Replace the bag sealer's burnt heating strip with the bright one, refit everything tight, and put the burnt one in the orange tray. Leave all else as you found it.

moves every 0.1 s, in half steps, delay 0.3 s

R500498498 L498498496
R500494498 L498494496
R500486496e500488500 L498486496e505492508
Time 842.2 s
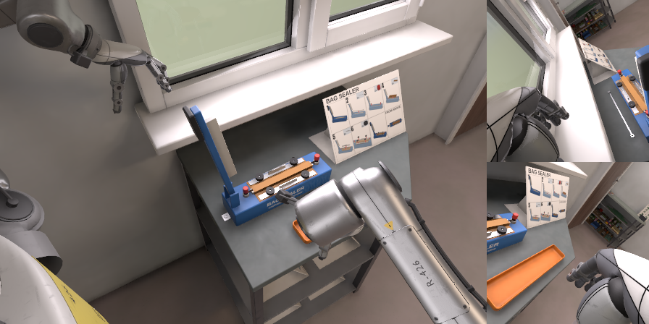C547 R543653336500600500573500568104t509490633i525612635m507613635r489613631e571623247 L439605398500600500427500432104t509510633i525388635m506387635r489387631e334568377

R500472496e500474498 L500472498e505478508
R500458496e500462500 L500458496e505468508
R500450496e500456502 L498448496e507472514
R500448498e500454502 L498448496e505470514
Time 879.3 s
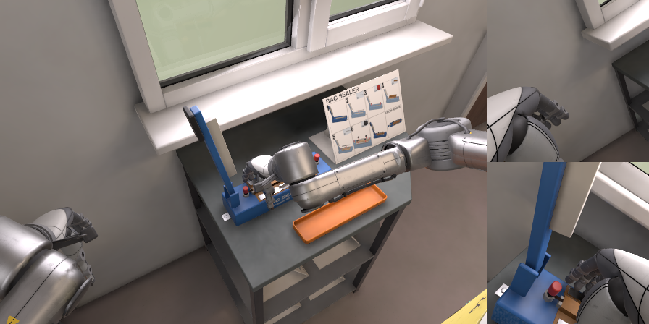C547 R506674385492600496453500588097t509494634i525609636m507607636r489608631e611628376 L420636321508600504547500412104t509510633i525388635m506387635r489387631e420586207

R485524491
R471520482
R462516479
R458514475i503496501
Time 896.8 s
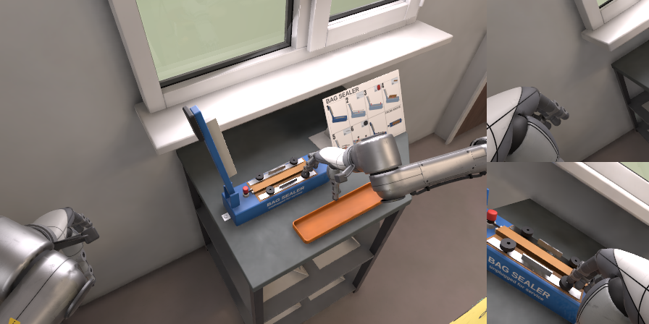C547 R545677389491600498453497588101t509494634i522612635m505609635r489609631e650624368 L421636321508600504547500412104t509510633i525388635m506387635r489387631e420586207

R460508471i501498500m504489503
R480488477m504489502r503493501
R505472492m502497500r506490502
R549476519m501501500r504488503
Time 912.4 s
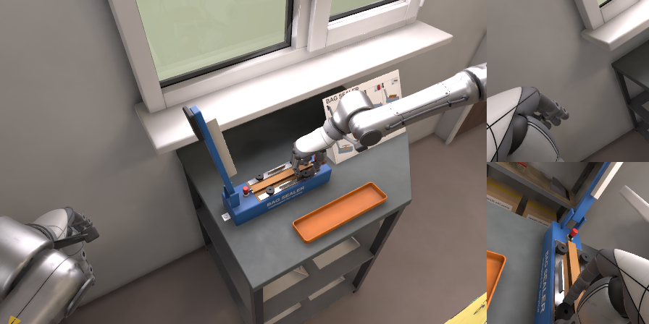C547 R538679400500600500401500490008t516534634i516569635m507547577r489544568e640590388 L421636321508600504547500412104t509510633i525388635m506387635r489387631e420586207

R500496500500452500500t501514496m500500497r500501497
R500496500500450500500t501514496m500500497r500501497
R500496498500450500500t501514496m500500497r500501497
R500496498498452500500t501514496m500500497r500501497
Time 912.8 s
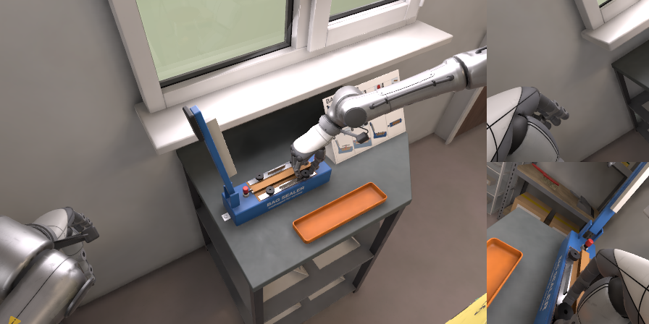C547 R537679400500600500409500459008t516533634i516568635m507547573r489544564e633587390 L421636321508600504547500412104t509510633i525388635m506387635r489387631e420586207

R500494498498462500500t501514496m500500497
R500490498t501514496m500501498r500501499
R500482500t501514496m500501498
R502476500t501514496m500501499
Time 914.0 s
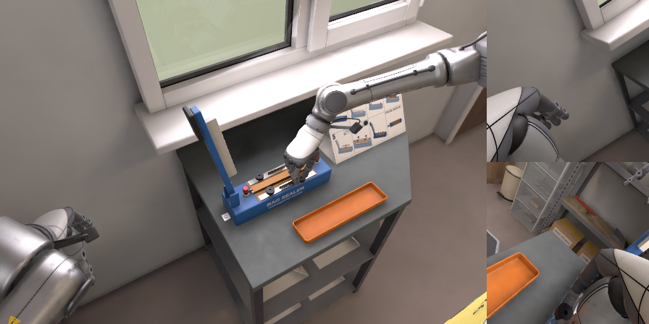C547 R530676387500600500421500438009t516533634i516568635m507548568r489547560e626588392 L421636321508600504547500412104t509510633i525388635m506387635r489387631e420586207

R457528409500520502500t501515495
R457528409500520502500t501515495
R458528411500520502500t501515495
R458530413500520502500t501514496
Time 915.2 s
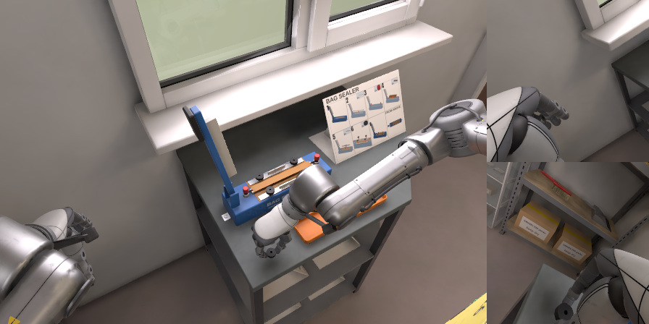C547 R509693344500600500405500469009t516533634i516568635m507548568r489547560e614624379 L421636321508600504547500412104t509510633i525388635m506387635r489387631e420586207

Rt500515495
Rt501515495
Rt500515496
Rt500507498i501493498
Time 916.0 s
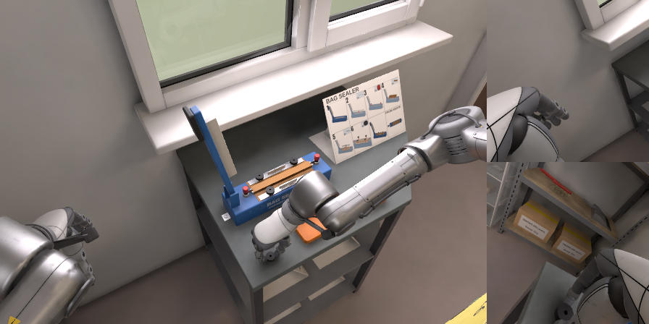C547 R509695344500600500405500469011t515531635i516569635m507548568r489547560e615625378 L421636321508600504547500412104t509510633i525388635m506387635r489387631e420586207

Rt500499500i500501500
Rt499496500i500505500m500500501
Rt499494500i500506500m500500502r500498505
Rt499494500i500507500m500498508r500497507
Rt500498500i500503500m500498508r500497507
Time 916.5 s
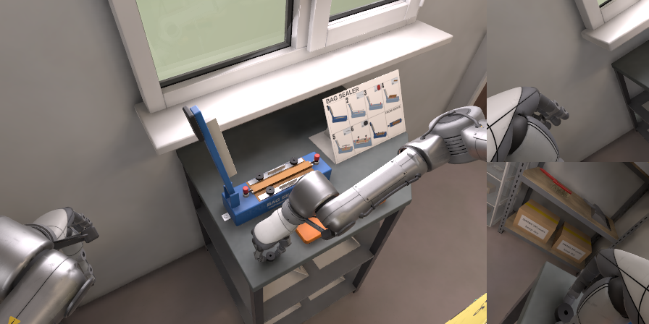C547 R509695344500600500405500469013t515531634i516570635m507548568r489547560e615625378 L421636321508600504547500412104t509510633i525388635m506387635r489387631e420586207

R502492500i500500501m500499508r500499505
R502482500t500502500i500500501m500501505r500500504
R504468502500502500500t501507499i501495499m500501502r500500502
R505454508500504500500t500501500i500499499m500501502r500500502
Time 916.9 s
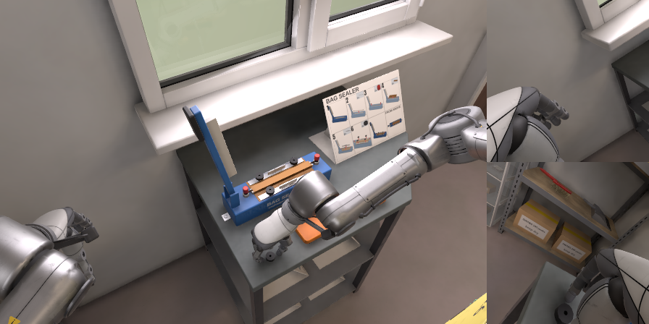C547 R509695344500600500405500469020t514525634i516577635m507546576r489543568e615625378 L421636321508600504547500412104t509510633i525388635m506387635r489387631e420586207

R510446525500506500500t500498500r500500501
R517440549500510500500
R525444572500512500500
R530456586500512500500
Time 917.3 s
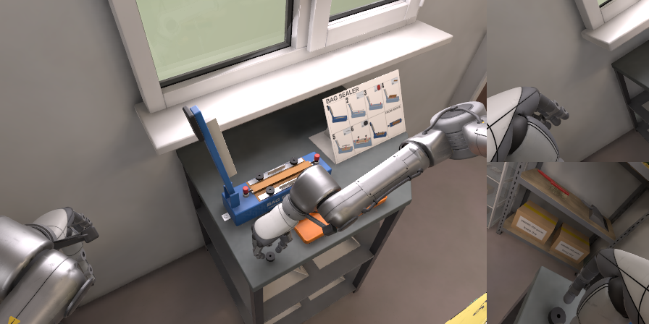C547 R509687346500600500404500470016t515529634i517575635m507547580r489543571e616621381 L421636321508600504547500412104t509510633i525388635m506387635r489387631e420586207

R531470596500512500500
R531476600500514500500
R533478600500514500500
R533480600500514500500
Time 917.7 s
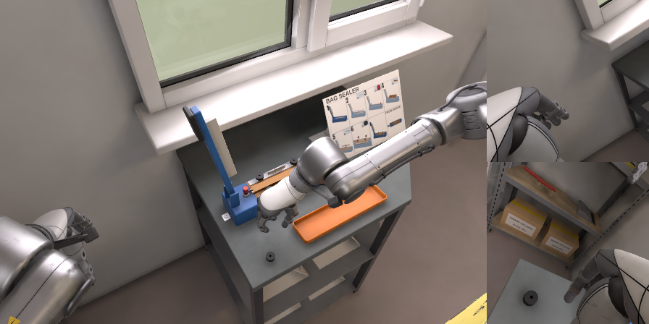C547 R514677361500600500402500479020t515526634i517576635m507547580r489544571e624609385 L421636321508600504547500412104t509510633i525388635m506387635r489387631e420586207

R533480600500512500500
R533480600500512500500
R533480598500514500500
R531480592500514500500
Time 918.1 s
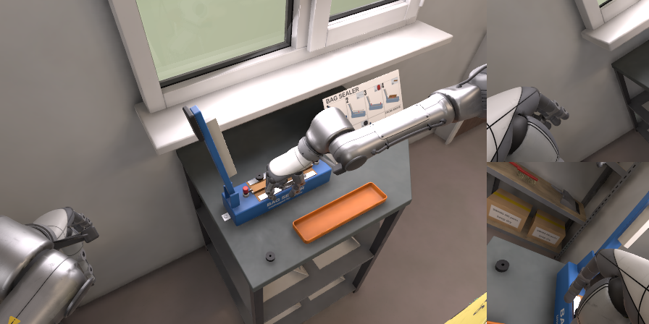C547 R520673383500600500401500488020t515526634i517576635m507547580r489544571e631599388 L421636321508600504547500412104t509510633i525388635m506387635r489387631e420586207

R528486582502510500500e501466508
R523492569502508500500
R518502551500508500500
R512510533500506500500
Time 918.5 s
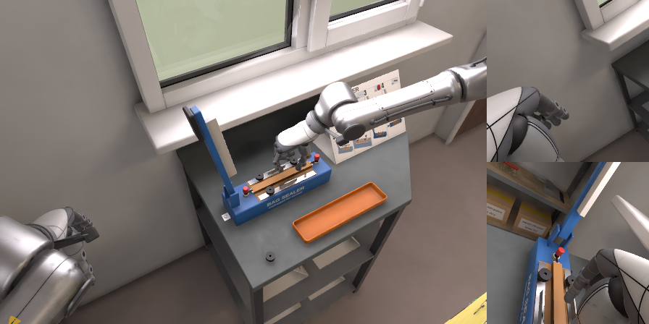C547 R527669405499600500400499498020t515526634i517576635m507547580r489544571e634591389 L421636321508600504547500412104t509510633i525388635m506387635r489387631e420586207

R507514518
R505514508502502500500
R502508502
hold
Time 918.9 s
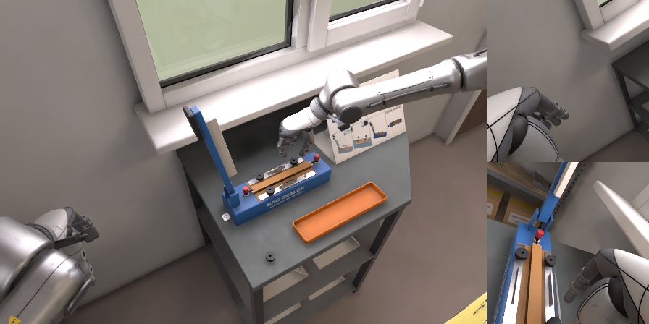C547 R530671413500600499400500502020t515526634i517576635m507547580r489544571e634590390 L421636321508600504547500412104t509510633i525388635m506387635r489387631e420586207

hold
hold
R502510500
R502522500500502498500
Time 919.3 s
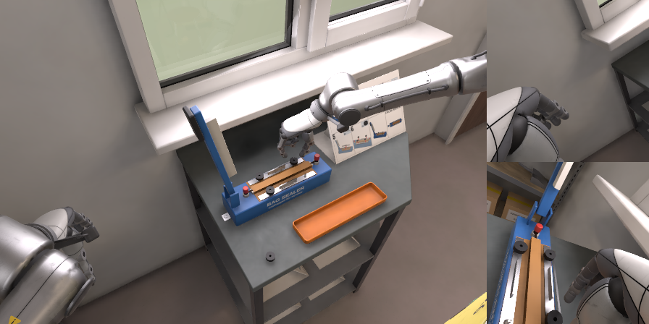C547 R530672414500600500400500503020t515526634i517576635m507547580r489544571e634591389 L421636321508600504547500412104t509510633i525388635m506387635r489387631e420586207

R502524498
R502520498
R502514498
R502508498
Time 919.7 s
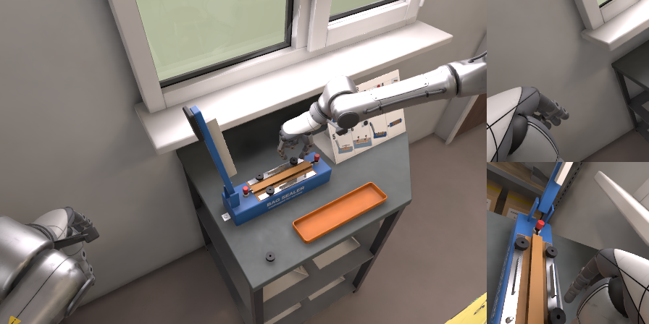C547 R530677414501600500400501504020t515526634i517576635m507547580r489544571e633593389 L421636321508600504547500412104t509510633i525388635m506387635r489387631e420586207

R502502498
hold
hold
Rt500501500
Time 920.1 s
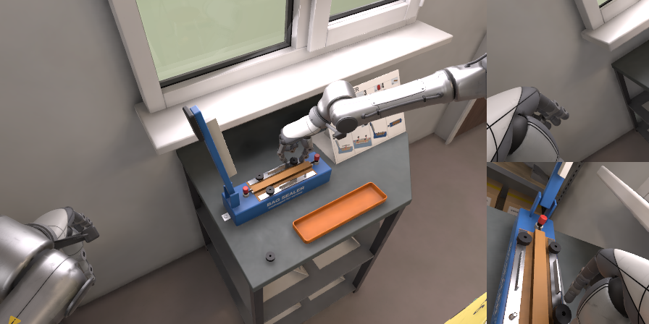C547 R530678414501600500400501504020t515526634i517576635m507547580r489544571e632595389 L421636321508600504547500412104t509510633i525388635m506387635r489387631e420586207

Rt501504500i500497500
hold
Rt501504500i500497500
Rt501503500i500497500
Rt501503500i500497500
Rt500498500i500497500
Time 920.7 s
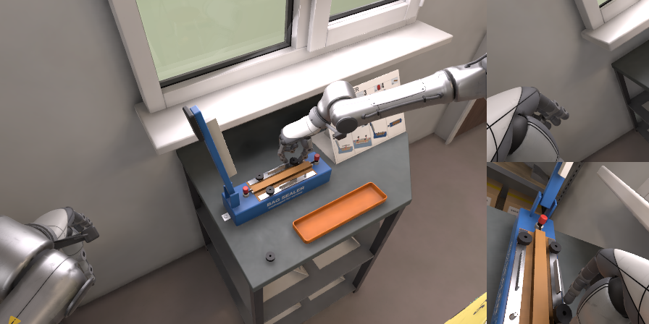C547 R530678414501600500400501504015t515530634i517573635m507547580r489544571e632595389 L421636321508600504547500412104t509510633i525388635m506387635r489387631e420586207

Ri500497500
Ri500497500
Ri500497500
Ri500497500
Ri500496500
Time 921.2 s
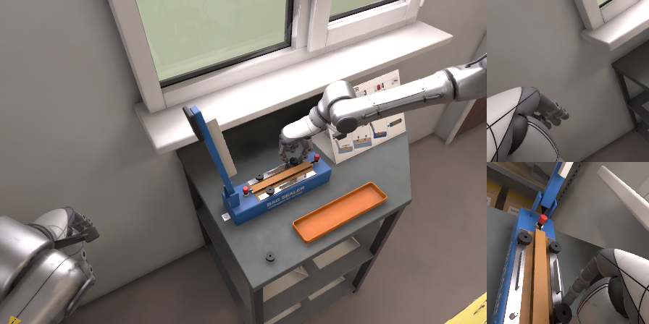C547 R530678414501600500400501504013t515528634i517568635m507547580r489544571e632595389 L421636321508600504547500412104t509510633i525388635m506387635r489387631e420586207

Rt500502500i500499500
Rt501508499i501494498m500500498r500500498
Rt501513497i502489496m500500496r500500497
Rt501514497i502487496r500500497
R502500500500496500500t501514497i502487496m500500497r500500497
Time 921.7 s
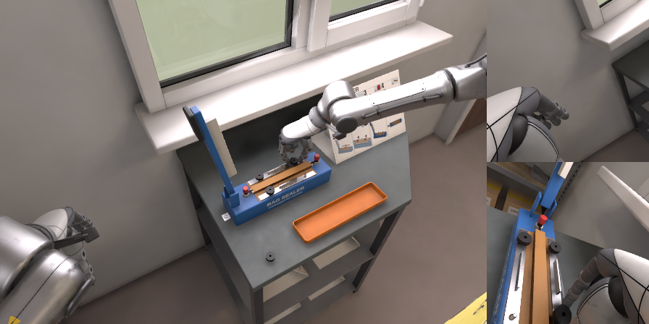C547 R530678414501600500400501504011t515529634i517567635m507547580r489544571e632595389 L421636321508600504547500412104t509510633i525388635m506387635r489387631e420586207

R504498498500480500500t501513497m500500497r500500497
R504498498500464500500t501513497m500500497r500500497
R504498498500454500500t501512497i502486496m500500497r500500497
R504498498500452500500t500510497i501487496m500500497r500501497
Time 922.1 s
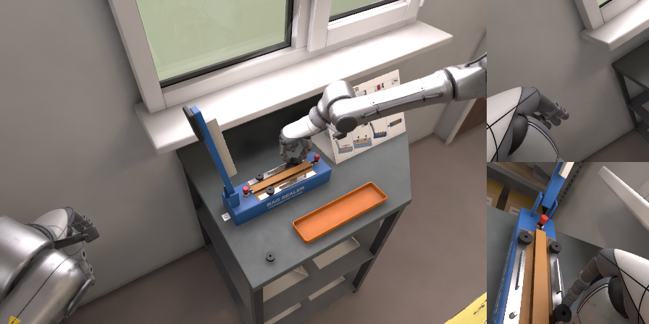C547 R530678414501600500400501494009t515532634i517566635m507548575r489544566e631594389 L421636321508600504547500412104t509510633i525388635m506387635r489387631e420586207

R502498498500452500500t501512496i502486495m500500497r500501497
R502498498498452500500t500512497m500500497r500501497
R502498498498450500500t500510497i502487496m500500497r500501498
R502496498500454500500t500512497i502486496m500501497
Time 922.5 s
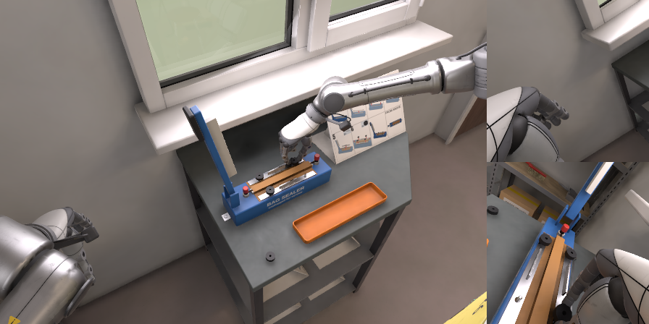C547 R530678413500600500408500461009t515532634i517566635m507548571r489545562e626594390 L421636321508600504547500412104t509510633i525388635m506387635r489387631e420586207

R502492500500472500500t500512497r500502499
R502486500t500510497i502488496
R504478500t500506499i501493498
R504472498t500505499i501495498m500500501r500500501e498478506
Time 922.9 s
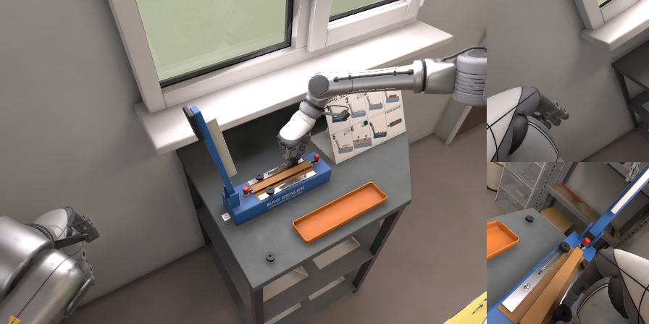C547 R530678413500600500421499439010t515531634i517566635m507549568r489546561e619597390 L421636321508600504547500412104t509510633i525388635m506387635r489387631e420586207

R501466492502502498500t500505499r500499501e502476506
R497464480500506500500t500506499m500499502r500499502e512478503
R495476458500508500500t500506499
R494490438500510500500
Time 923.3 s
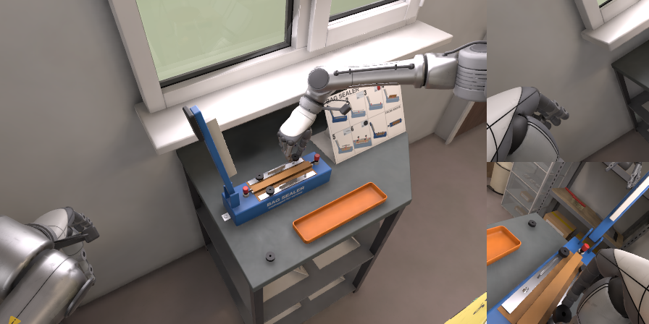C547 R530672412501600500421501439011t515530634i517566635m507549569r489546561e620593391 L421636321508600504547500412104t509510633i525388635m506387635r489387631e420586207

R490510418500512500500
R489526403500514500500
R487534395500514500500t500508498i501493498
R486536393500516502500t500509498i501492498m499500499r500500499
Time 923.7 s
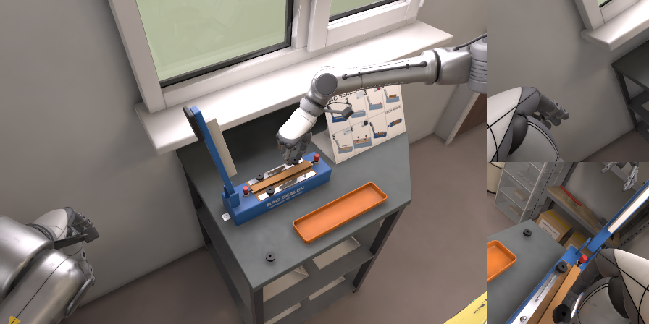C547 R528671401501600500417501445011t515530634i517566635m507548570r489546562e625590391 L421636321508600504547500412104t509510633i525388635m506387635r489387631e420586207

R486536391498516502500t500510497i501490497
R486536391498516502500t500512497i501489497m500501499r500501498
R486538391500516502500t500513496i502488496m500501499
R487536395500514502500t500513497i502487496
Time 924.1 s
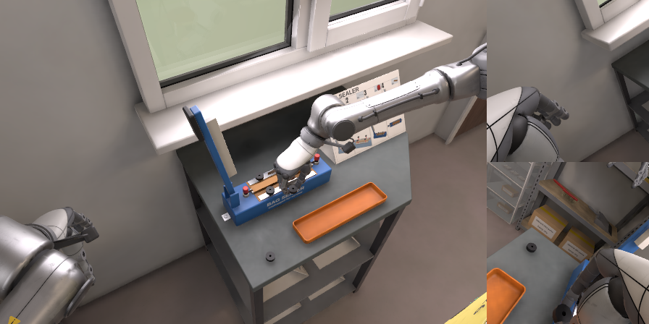C547 R525678379501600500411501454010t515531634i517566635m507548569r489546562e627595390 L421636321508600504547500412104t509510633i525388635m506387635r489387631e420586207

R488536411500514502500t500513497i502486496
R491538428500512502500t500513497
R495538452500510502500t500512497i502488496
R498536474500506500500t500511497i502489497
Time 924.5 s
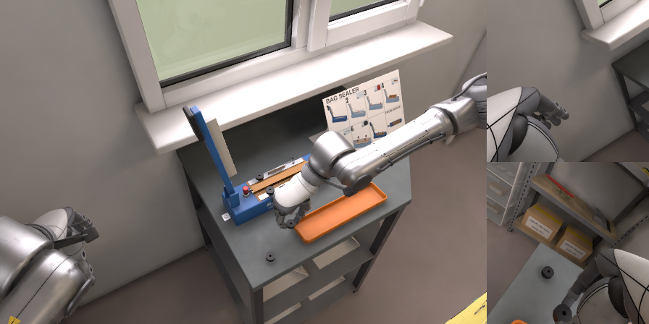C547 R522687356501600500406500465010t515531634i517566635m507549568r489547560e628612383 L421636321508600504547500412104t509510633i525388635m506387635r489387631e420586207

R501528490t499506498i501494498
R502520498t500505499m500500501r500499501
R502510500t500506499
Rt500506499m500499502r500499502
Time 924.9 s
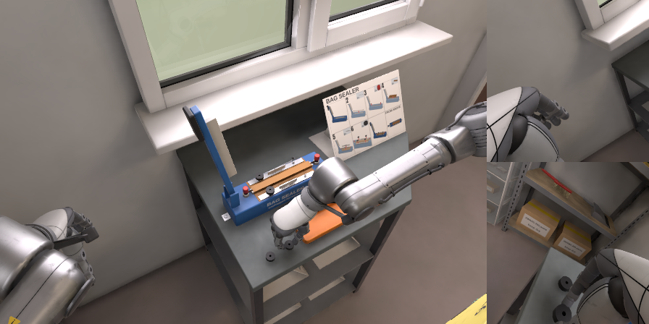C547 R521693351501600500405501469010t515531634i517566635m507549568r489547560e627622378 L421636321508600504547500412104t509510633i525388635m506387635r489387631e420586207

Rt500507499i501495499
Rt500507498
Rt500505499i501496499
Rt500501500i500498500
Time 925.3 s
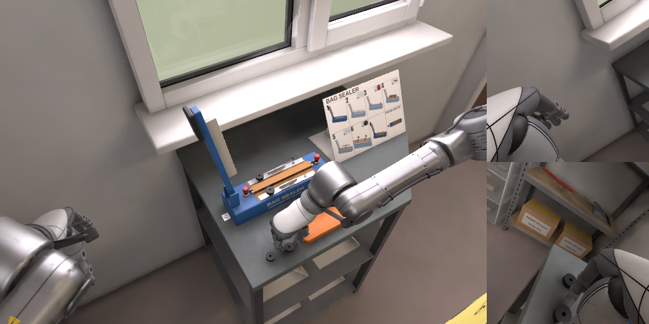C547 R521695351501600500405501469010t515530634i517566635m507548570r489546562e627623377 L421636321508600504547500412104t509510633i525388635m506387635r489387631e420586207

Rt500499500i500500499
Rt500499500
Rt500499500i500501500
Rt500499500m500500499
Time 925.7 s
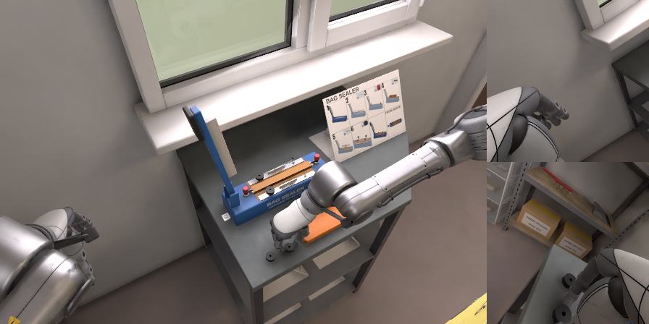C547 R521695351501600500405500469012t515529634i517567635m507548570r489546562e627623377 L421636321508600504547500412104t509510633i525388635m506387635r489387631e420586207

Rt499497500i499503500
Rt499496500i499508500m500500502r500499502
Rr500498505
Rt500499500m500499507r500499506
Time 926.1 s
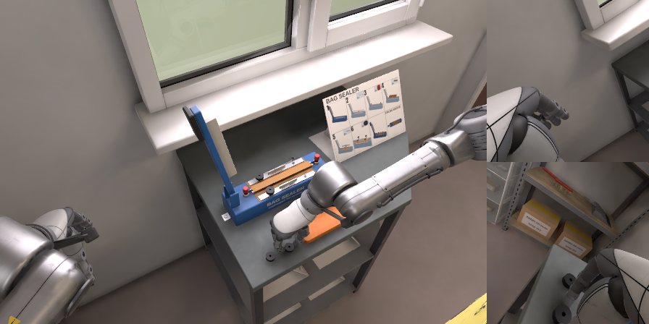C547 R521695351501600500405501469014t515528634i517568635m507548569r489546562e627623377 L421636321508600504547500412104t509510633i525388635m506387635r489387631e420586207

Rr500499506
R502488500m500501504
R502476500500502500500t500501500m500500502
R499464508500504500500m500500502r500500501
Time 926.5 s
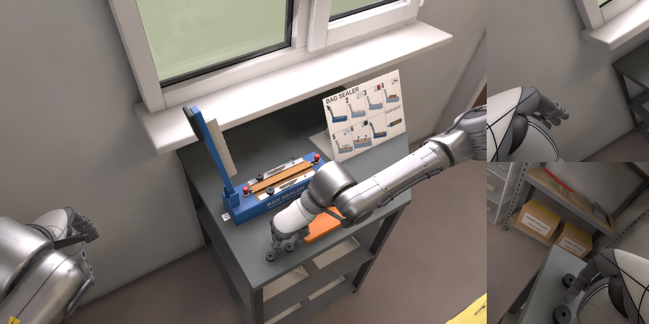C547 R521695351501600500405500469020t514525634i516576635m507547576r489544569e627623377 L421636321508600504547500412104t509510633i525388635m506387635r489387631e420586207

R495458520500508502500m500500502
R485454545500512502500m500500502
R479456568500514500500m500500502
R472456586500516500500
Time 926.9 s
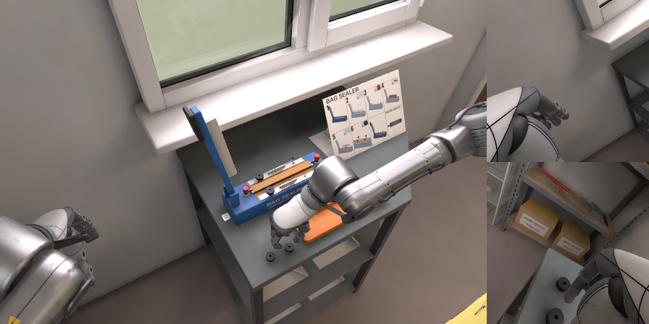C547 R520687354500600500404500473019t514526634i516576635m507547578r489543571e628620379 L421636321508600504547500412104t509510633i525388635m506387635r489387631e420586207

R468458592500518500500
R469458594502518500500
R469460594502518500500
R470460590500518500500e467462520
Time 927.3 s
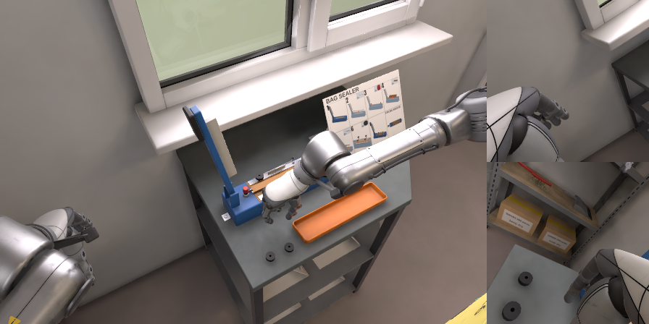C547 R514680369500600499402500483019t514526634i516576635m507547580r489544571e625613384 L421636321508600504547500412104t509510633i525388635m506387635r489387631e420586207

R472464586500518500500e467464518
R475472574502514502500
R478482560502512502500
R487496543502508500500
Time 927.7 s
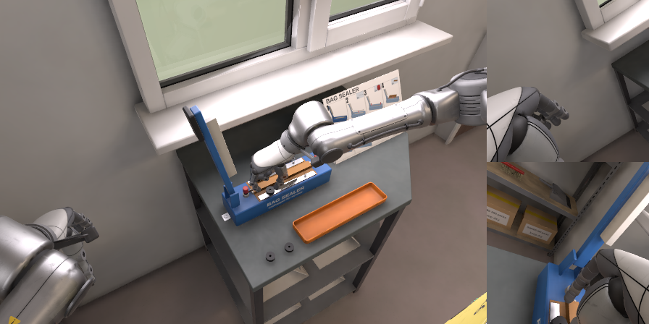C547 R507671391501600499400501497019t514526634i516576635m507547580r489544571e619605388 L421636321508600504547500412104t509510633i525388635m506387635r489387631e420586207

R492506529502506500500
R499512514
R500510506500504502500
R502506500
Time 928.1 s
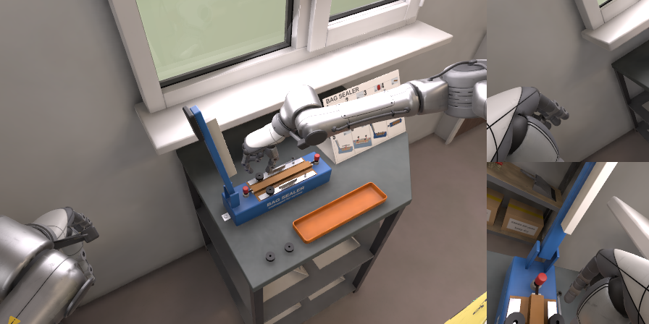C547 R503671399501600500400501502019t514526634i516576635m507547580r489544571e614603389 L421636321508600504547500412104t509510633i525388635m506387635r489387631e420586207

hold
hold
hold
R502510500
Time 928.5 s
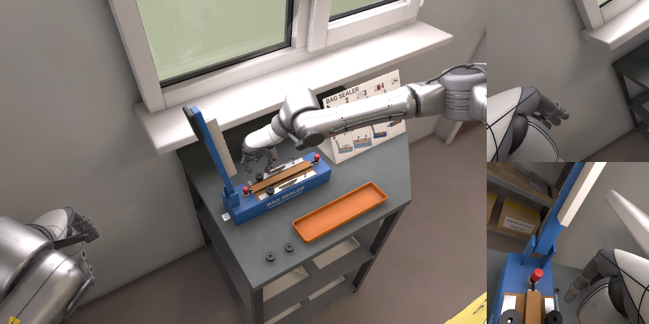C547 R503672399500600500400500504019t514526634i516576635m507547580r489544571e614605388 L421636321508600504547500412104t509510633i525388635m506387635r489387631e420586207

R502520500502498500500
R502524498
R502520500
R504514500
R504508498
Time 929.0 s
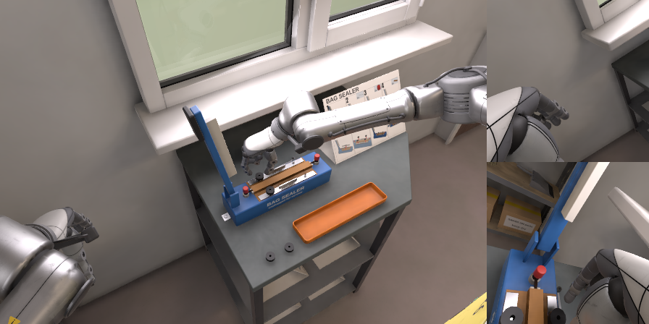C547 R503676400500600500400500503019t514526634i516576635m507547580r489544571e614606388 L421636321508600504547500412104t509510633i525388635m506387635r489387631e420586207

hold
hold
R502498500
hold
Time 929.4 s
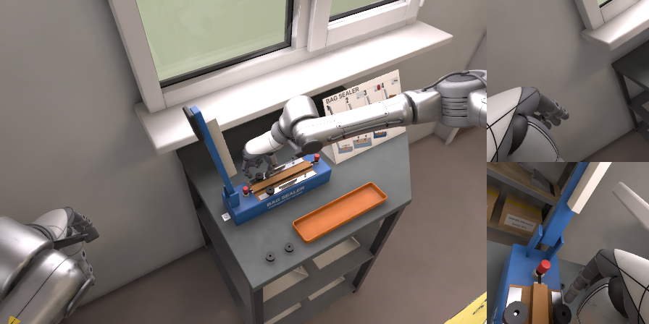C547 R503678399500600501400500503019t514526634i516576635m507547580r489544571e613608387 L421636321508600504547500412104t509510633i525388635m506387635r489387631e420586207

Rt501503500i500499500
Rt501506500i500496500
hold
Rt501505500i500496500
Rt500500499i500496500
Ri500495500
Rt500499500i500495500
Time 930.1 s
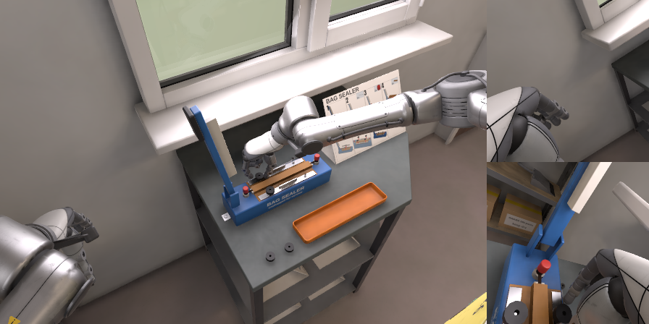C547 R503678400500600501400500503013t515530635i516572635m507547580r489544571e613608387 L421636321508600504547500412104t509510633i525388635m506387635r489387631e420586207

Ri500495500
Ri500499500
Rt501506499i501496499m500500499r500500499
R502498500500496500500t501508498i501495498m500500497r500500497
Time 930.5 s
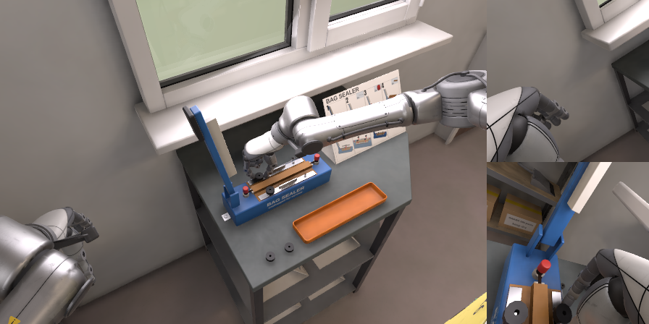C547 R503678400500600501400500503012t515529634i517568636m507547580r489544571e613608387 L421636321508600504547500412104t509510633i525388635m506387635r489387631e420586207

R504498498500480500500t501507498m500500496
R506498498500464500500t501508498i501493498r500500497
R506498498500454500500t501507498m500500497r500500497
R504496500500452500500t500507499i501491498m500500497r500500497
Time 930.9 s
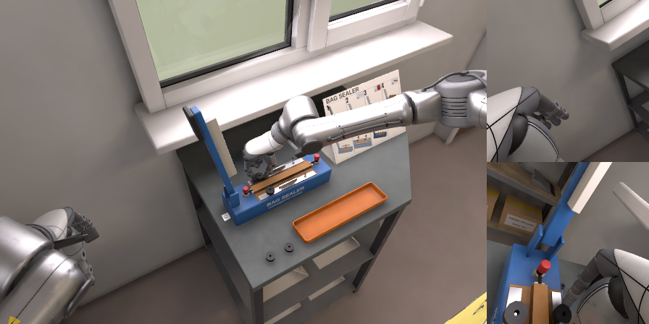C547 R503678400500600501400500500011t515530634i517567635m507547578r489544569e613606388 L421636321508600504547500412104t509510633i525388635m506387635r489387631e420586207

R502496498500452500500t500508498i501489497m500500497r500500497
R502496498498452500500t501509498i502487496m500500497r500501497
R504498498498452498500t501511497i502487496m500500497r500501497
R504496498500454500500t501513497i503485496m500500497
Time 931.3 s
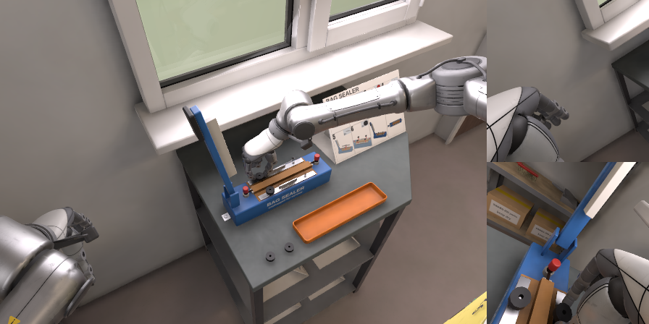C547 R503678399500600501407500464010t515531634i517567635m507547574r489544565e607600390 L421636321508600504547500412104t509510633i525388635m506387635r489387631e420586207

R504492498500472500500t501514496i503485495m500500497r500501498
R504486498t501513497m500501497
R504478498t501514497r500501499
R504472498t501514496r499501499
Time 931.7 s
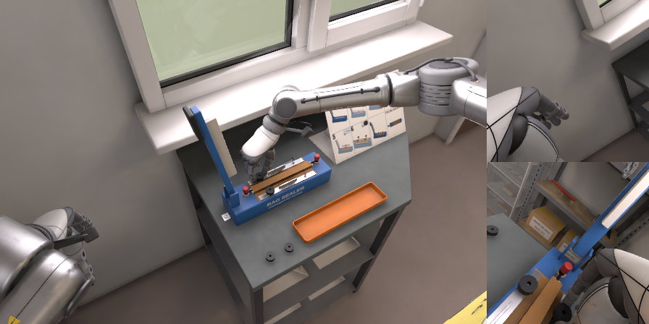C547 R503678399499600500421500439009t515532634i517567636m507547570r489545562e600601389 L420636321508600504547500412104t509510633i525388635m506387635r489387631e420586207

R503470490500502500500t501515496
R502472474500506500500t501515496i501487496e511480507
R503482452500510500500t501515496
R503494432500512500500t501515496
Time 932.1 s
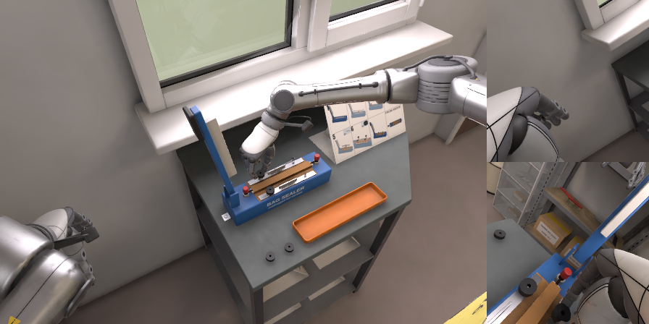C547 R504673398500600500421500439009t515531634i518565635m507548568r489546560e602599390 L421636321508600504547500412104t509510633i525388635m506387635r489387631e420586207

R504508410500516500500t501514496
R505514397500518500500t501514496i502486495
R506522391500518500500t501514496
R507528393498518502500t501514496
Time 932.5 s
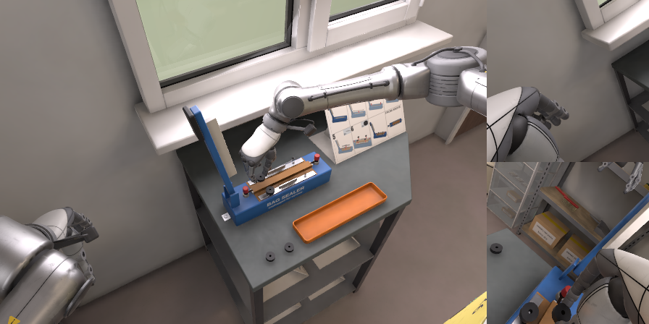C547 R504672385501600501416501446009t515531634i517566635m507548568r488546560e607597391 L421636321508600504547500412104t509510633i525388635m506387635r489387631e420586207

R505538399498518502500t501514496
R504550410500518502500t501514496
R503558432500516502500t501514496
R503560458500514500500t501514496
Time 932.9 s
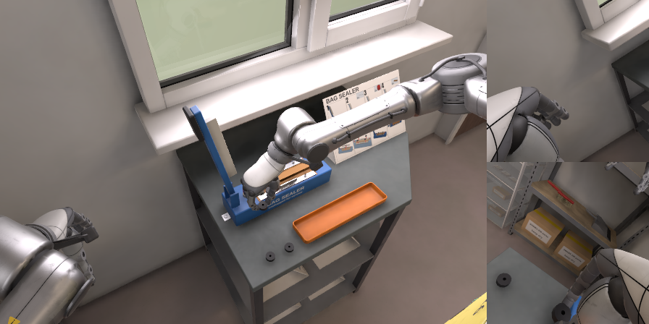C547 R505676366500600500410501456009t515531634i517565635m507548568r488546560e611606388 L421636321508600504547500412104t509510633i525388635m506387635r489387631e420586207

R503554480500510500500t501514496
R501544490500508502500t501515496
R502530496500504502500t501515496
R504520498t501515496
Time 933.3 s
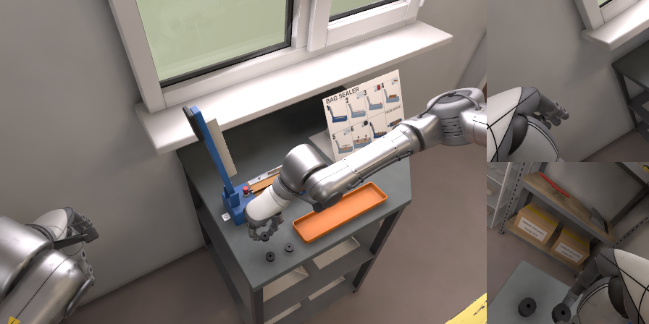C547 R505688353501600500406501466009t515531634i517565635m507548568r488546560e612621380 L421636321508600504547500412104t509510633i525388635m506387635r489387631e420586207

R504510500t501515496
Rt501515496
Rt501515496
Rt501515496i502487496
